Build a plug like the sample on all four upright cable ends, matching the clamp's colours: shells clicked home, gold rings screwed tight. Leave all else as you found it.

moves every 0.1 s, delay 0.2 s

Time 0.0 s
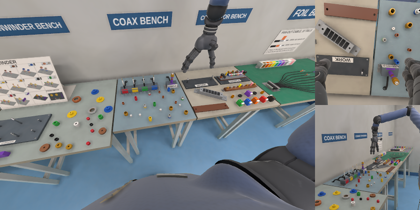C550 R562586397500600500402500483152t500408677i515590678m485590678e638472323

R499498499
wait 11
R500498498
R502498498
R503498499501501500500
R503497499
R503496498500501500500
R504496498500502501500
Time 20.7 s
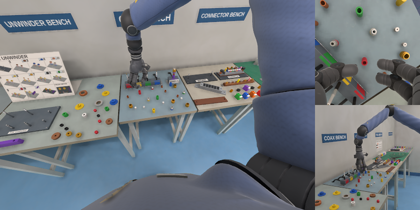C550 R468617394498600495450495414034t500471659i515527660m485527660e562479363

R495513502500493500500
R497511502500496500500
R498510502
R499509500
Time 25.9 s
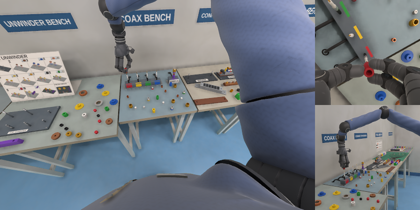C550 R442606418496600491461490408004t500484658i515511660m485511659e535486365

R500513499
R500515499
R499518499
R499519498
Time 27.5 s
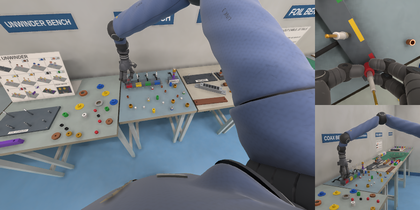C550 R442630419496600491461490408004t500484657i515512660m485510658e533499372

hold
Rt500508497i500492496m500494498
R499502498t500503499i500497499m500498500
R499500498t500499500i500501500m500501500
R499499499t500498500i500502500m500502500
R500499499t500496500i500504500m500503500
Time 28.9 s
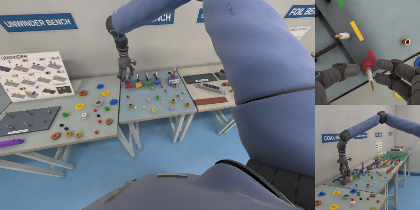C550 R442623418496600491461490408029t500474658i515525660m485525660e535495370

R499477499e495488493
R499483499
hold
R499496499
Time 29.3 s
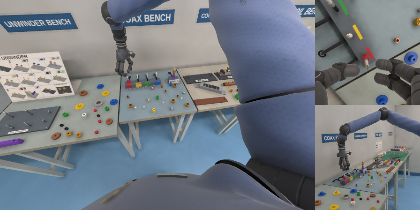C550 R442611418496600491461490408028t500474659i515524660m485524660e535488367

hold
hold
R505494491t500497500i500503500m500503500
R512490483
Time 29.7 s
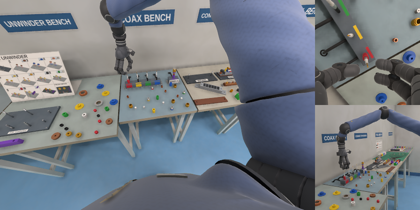C550 R442609418496600491461490408028t500474659i515524660m485524660e535487366

R522493471i500503500m500503500
R529501461
R532508457500500499500e539496500
R532510457e537497499
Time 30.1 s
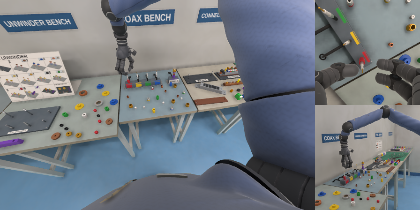C550 R447606412496600492461491408033t500471659i515527660m485527660e543484365

R531512457500500499500e535500499
R532514456e536503500
R532515457500499499500e534504500
R532516457e532505500
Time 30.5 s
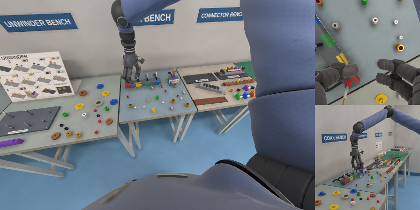C550 R460611394496600493461492408034t500471659i515527660m485527660e560481364

R532516458500500499500e531506500
R531516458e529506499
R531517458500500500500e528507499
R531518459
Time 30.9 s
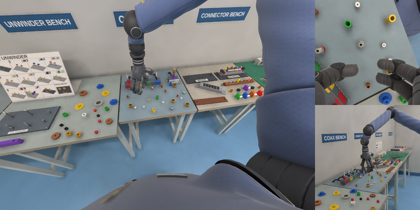C550 R474618377497600494461493408034t500471659i515527660m485527660e573483364

R529518462500500499500
R524517467500500499500
R517513475e511507501
R511509483
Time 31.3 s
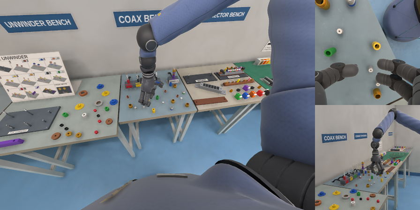C550 R487626361497600495461494408034t500471659i515527660m485527660e584486363

R505504492
R501501497
hold
hold
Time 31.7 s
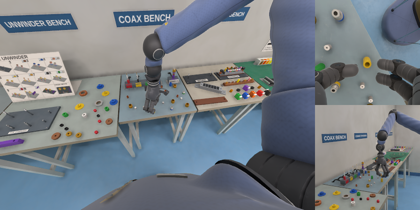C550 R492630353497600495461494408034t500471659i515527660m485527660e587488364

R499506499t500507500i500495500m500495500
R499513500
R499517500i500495500m500495500
R499515499i500495500m500495500
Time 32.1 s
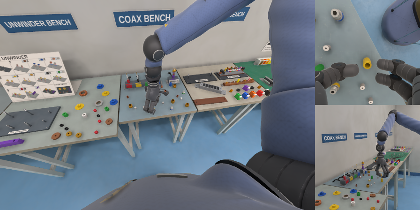C550 R492632353498600494461494408028t500475659i515525660m485525660e587488364

R500512498t500501500i500495500m500495500
R500507499t500502500i500495500m500495500
R499503499t500503500i500495500m500495500
R499501499t500504500i500495500m500495500
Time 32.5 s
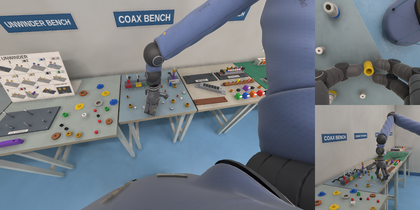C550 R492638353498600494461494408018t500478659i515519660m485519660e585493367

Rt500504500i500495500m500495500
Rt500504500i500495500m500495500
Rt500499500i500495500m500495500
Rt500503497i500497498m500497498
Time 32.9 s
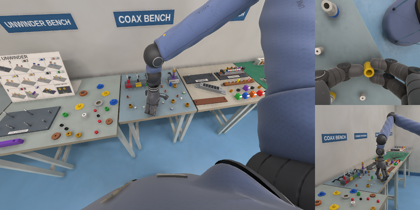C550 R492639353498600494461494408009t500482659i515514660m485514660e585494368

Rt500508495i500495496m500495496
Rt500512493i500493495m500493495
R499497500t500509495i500494496m500495497
R497490504t500507497i500493497m500495498e500493496
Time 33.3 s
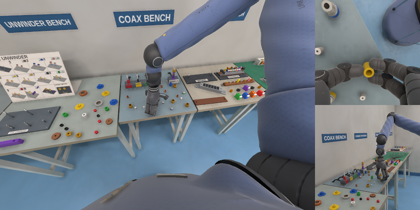C550 R492639353498600494461494408006t500484658i515512660m485511659e585494368

R493482510t500508497m500494498
R487475521500499500500
R482472532
R478472538499499500500t500508495i500491495m500493496e489488496
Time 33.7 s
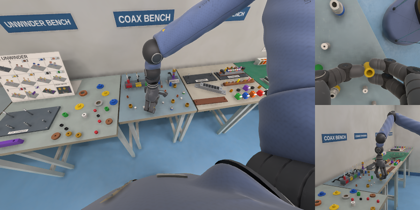C550 R491634356498600494461494408005t500484658i515512660m485512660e585491366

R477474540t500509495e485489497
R477476541500499500500m500492496e483491499
R477478541e481494501
R477479541500499500500t500510495i500490495e479495501
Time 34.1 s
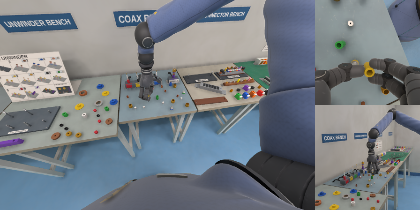C550 R482623373498600493463492408005t500484658i515512660m485512660e581486364

R476480542t500510494m500491495e476496501
R476480542500499500500t500511494i500489494e474497502
R476480543e472498502
R476480542500499500500e470499502
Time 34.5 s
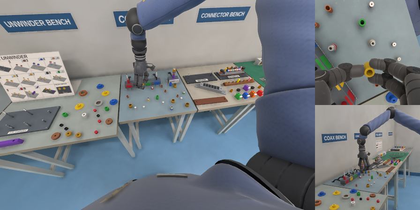C550 R473615391497600492464491407005t500484658i515512660m485512660e571483364

R477481542e468500502
R478483539501499501500e468500501
R481486533501499501500
R486489524501499500500
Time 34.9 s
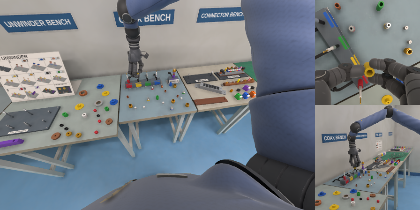C550 R463607409497600491465490407005t500484658i515512660m485512660e559482365

R491492516
R495496507
R498498501
hold
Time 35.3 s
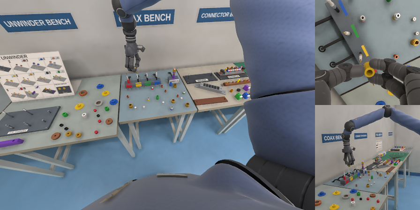C550 R458603419497600491467490406005t500484658i515512660m485512660e549481364

hold
R501500503
R503502506
R503504506
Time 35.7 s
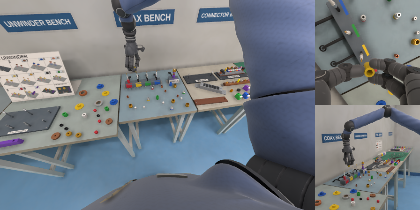C550 R458603419497600491466491406005t500484658i515512660m485512660e548481364

R502505505
R501504502
R500504500
R500505499
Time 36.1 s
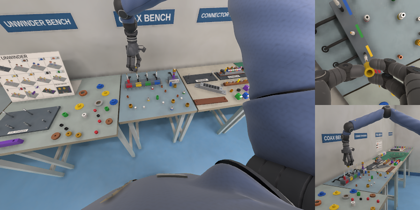C550 R460606422497600491466491406005t500484658i515512660m485512660e548483365

R499507499
R499510499
R499512499
R500516498
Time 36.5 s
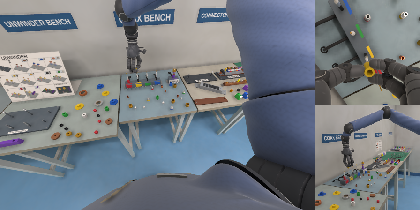C550 R460609422497600491466491406005t500484658i515512660m485512660e548485366

R500518498
R499520499
R499520499
R499521499e496514507
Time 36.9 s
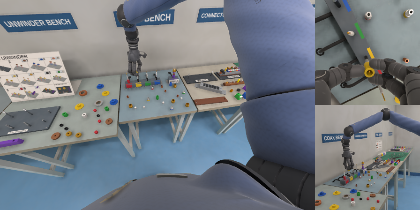C550 R460616422497600491466491406005t500484658i515512660m485512660e548489368

R499526498e496516507
R499532499e496521509
R499533499e497522509
R498523499e498515506
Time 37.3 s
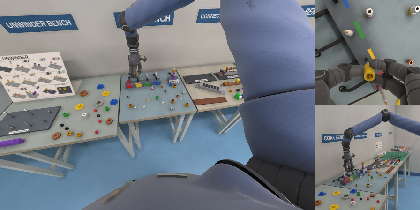C550 R459622423497600492466491406004t500485657i515511658m485511658e547492371

R498510498
R498505498
R498505499500500500500e501513506
hold
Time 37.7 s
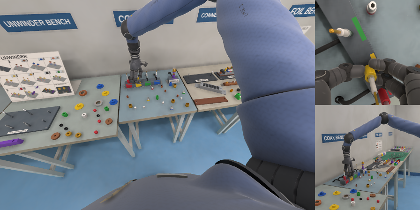C550 R460630422497600491466491406003t500485657i515511659m485510658e547497372

hold
hold
R497500499t500511494i500488494m500490496
R497501499t500513492i500487493m500489494
R498502499t500514492
